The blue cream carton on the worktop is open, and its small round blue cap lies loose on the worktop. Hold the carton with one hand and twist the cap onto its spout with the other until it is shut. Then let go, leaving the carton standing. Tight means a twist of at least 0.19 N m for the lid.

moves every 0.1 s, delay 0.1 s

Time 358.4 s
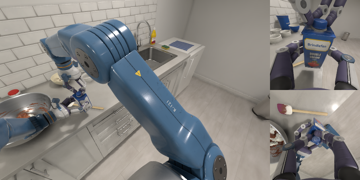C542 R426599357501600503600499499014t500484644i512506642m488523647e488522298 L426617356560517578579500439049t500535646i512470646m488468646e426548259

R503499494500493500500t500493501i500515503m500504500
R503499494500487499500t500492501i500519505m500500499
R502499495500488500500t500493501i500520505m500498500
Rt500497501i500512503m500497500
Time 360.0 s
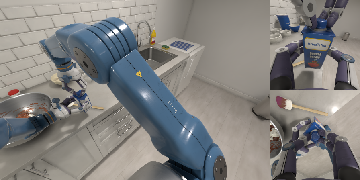C542 R426600355502600503599498510017t500482645i512517646m488515646e488521296 L426617356560517578580500439049t500535646i512469646m488468646e426548259

Rt500520491i500484494m500486495
R502499497500501500500t500516493i500487495m500489496
R502499497500507501500
R502499497501513501500
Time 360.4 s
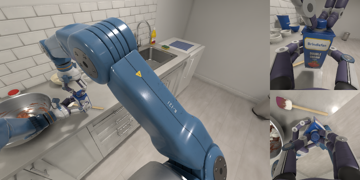C542 R426600355502600503600498509017t500482645i512517646m488516646e488521296 L426617356560517578580500439049t500535646i512469646m488468646e426548259

R502498498501517501500
R502498498500518501500
R502498498500519501500t500519492i500485495m500486495
R502499498500519501500t500521491i500484494m500484494
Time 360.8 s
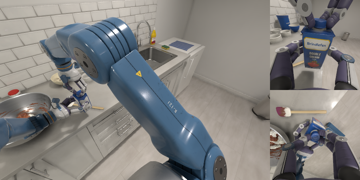C542 R426600355501600503599499485017t500482645i512516646m488516646e488521297 L426617356560517578579500439049t500535646i512469646m488468646e426548259

R502499497500519501500t500523489i500482493m500482493
R502498497500517501500i500484494
R502498497500511500500t500522490i500486494m500482493
hold
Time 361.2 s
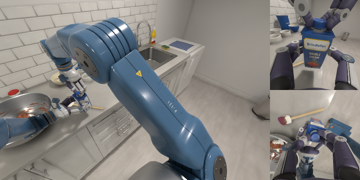C542 R426600355501600503592500462016t500482645i512514646m488517647e488521297 L426617356560517578579500439049t500535646i512469646m488468646e426548259

Rt500521491i500488495m500483493
hold
Lt500488498i500507499m500510498
Lt500496500i500502500m500503500
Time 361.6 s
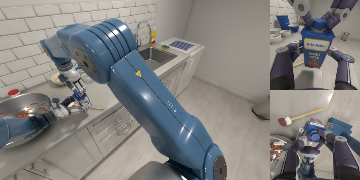C542 R426600355502600503592500460016t500482645i512514646m488517647e488521297 L426617356560517578579500439049t500535646i512469646m488468646e426549259

L502498497t500501500i500499500m500499500
Lt500503500i500497500m500497500
Lt500505500i500495500m500496500
L502497496t500514500i500484500m500485500
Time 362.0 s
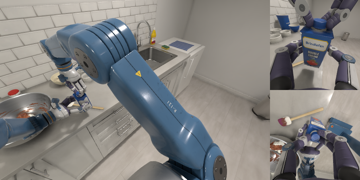C542 R426600355502600503592500460017t500482645i512514646m488517647e488521297 L425617356560517578579500439055t500538646i512467646m488464647e426548259

R504498498t500518492i500490496m500485494 L500496493t500515499i500486500
R510498505t500514495i500493498m500488496 L497494489t500509499m500491499
R517498513i500492497 L494492485t500502500
R527498523499499500500 L492491483t500498500
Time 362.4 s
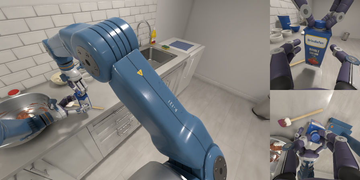C542 R428600357502600503592500460017t500482645i512515646m488517647e489521298 L424616353560517578580500439082t500551645i512453646m488452647e425547258

R534498531498499500500 L491490482
R539498536498499500500 L492490482
R540498537498499499500t500516494i500490497m500486495 L492491483
R541498537498499499500t500517493i500489496m500485494 L493492485
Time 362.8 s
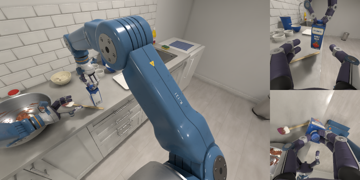C542 R442600370501600500592499461018t500482645i512515646m488517647e497520307 L419612347559517578580500440080t500549645i512452646m488452646e422542254

R540498536499499499500t500518492i500488495m500484493 L495493487
R541498536499499499500 L497494490
R541501535498499499500i500489496m500485494 L499496493
R541509533498499499500 L500498496500500500500
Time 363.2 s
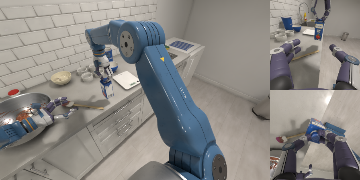C542 R458600386502600496593497463017t500482645i512515646m488517647e506524319 L415610343560517578580500439080t500549645i512452646m488452646e420539251

R536520527498499498500
R525528516t500518492i500488496m500484494
R514532506
R506528498
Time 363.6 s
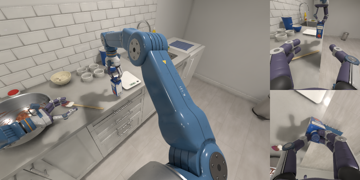C542 R469611397503600493593494464017t500482645i512515646m488517647e512534329 L415610342559518578580500440080t500549645i512452646m488452646e419539250

R504522495501501500500t500516493i500490496m500485494
R503516495t500515494i500491496m500486495
R504511496
R504505496 L503498498
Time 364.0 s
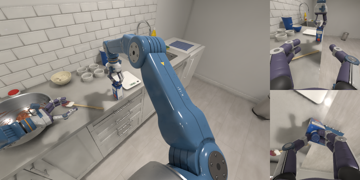C542 R469618398503600494593495463017t500482645i512515646m488517647e512536330 L415610342560517578580500440080t500549645i512452646m488452646e419539251

hold
Rt500518493i500489496m500483494
Rt500518492i500488496m500483493
hold
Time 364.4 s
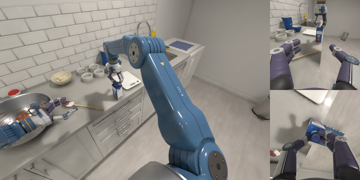C542 R469618398503600494593495463017t500482645i512515646m488517647e512536331 L415610342560517578580500440080t500549645i512452646m488452646e419539251

Rt500519492
L502499499
hold
hold
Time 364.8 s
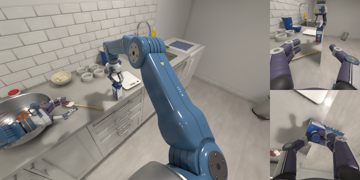C542 R469618398503600494593495463017t500483645i512515646m488517647e512536331 L415610343560517578580500440080t500549645i512452646m488452646e419539251

hold
hold
hold
hold
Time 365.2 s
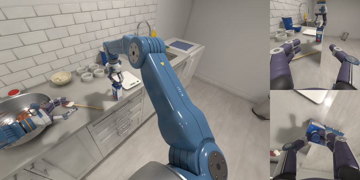C542 R469618398503600494593495463017t500483645i512515646m488517647e512536331 L415610343560517578580500440080t500549645i512452646m488452646e419539251

hold
hold
hold
hold
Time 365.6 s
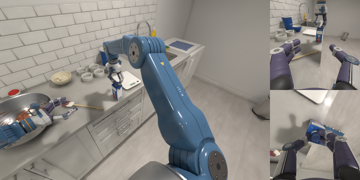C542 R469618398503600494593495463017t500483645i512515646m488517646e512536331 L415610343560517578580500440080t500549645i512452646m488452646e419539251

hold
hold
hold
hold
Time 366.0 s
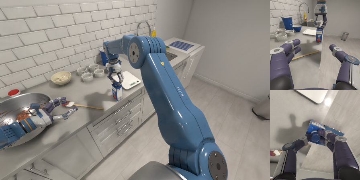C542 R469618398503600494593495463017t500483645i512515646m488517646e512536331 L415610343560517578580500440080t500549645i512452646m488452646e419539251

hold
hold
hold
hold
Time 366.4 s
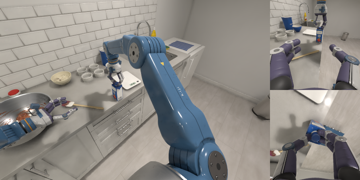C542 R469618398503600494593495464017t500483645i512515646m488517646e512536331 L415610343560517578580500440080t500549645i512452646m488452646e419539251

R504502497500499500500t500514494i500491496m500486495
Rt500505499i500497499m500495499
Rt500499500i500501500m500501500
R504501497t500497500i500503500m500503500
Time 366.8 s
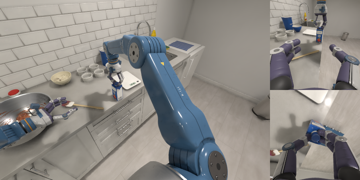C542 R469618398503600494593495465018t500482645i512516646m488518647e512536331 L415610343560517578580500440080t500549645i512452646m488452646e419539251

R504495496t500495500i500505500m500505500 L502499500
R505486494500501500500t500483500i500519500m500517500
R508473489m500518499
R511465484t500489500i500512500m500511500
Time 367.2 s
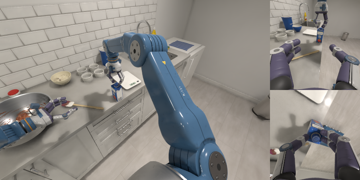C542 R470613396503600494593495464046t500468646i512530647m488532647e514532328 L415610342560518578580500440080t500549645i512452646m488452646e419539250

R513463480t500497500m500503500
R513467480m500499500
R512474484
R509481488m500499500
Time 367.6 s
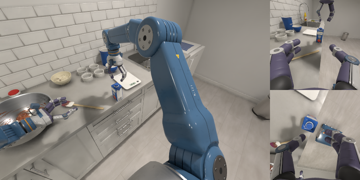C542 R473601390503600495593496464053t500465646i512534647m488535647e518524324 L415610343560517578580500440080t500549645i512452646m488452646e419539251

R506490492
hold
hold
hold
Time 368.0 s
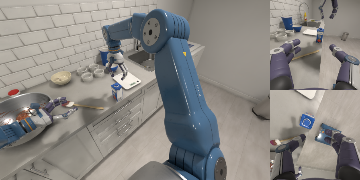C542 R474597388503600494593495464052t500465646i512534647m488534647e521520322 L415610343560517578580500440080t500549645i512452646m488452646e419539251

hold
hold
hold
hold
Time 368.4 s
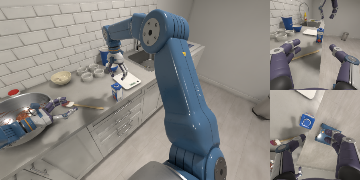C542 R474597388503600494593495464052t500465646i512534647m488534647e521520322 L415610343560517578580500440080t500549645i512452646m488452646e419539251

hold
hold
hold
hold
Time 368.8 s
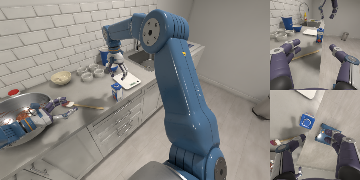C542 R474597388503600494593495464052t500465646i512534647m488534647e521520322 L415610343560517578580500440080t500549645i512452646m488452646e419539251

hold
hold
hold
hold
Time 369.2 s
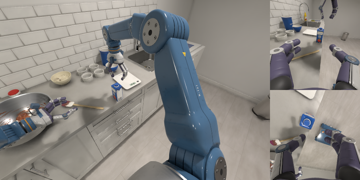C542 R474597388503600494593495464052t500465646i512534647m488534647e521520322 L415610343560517578580500440080t500549645i512452646m488452646e419539251

done
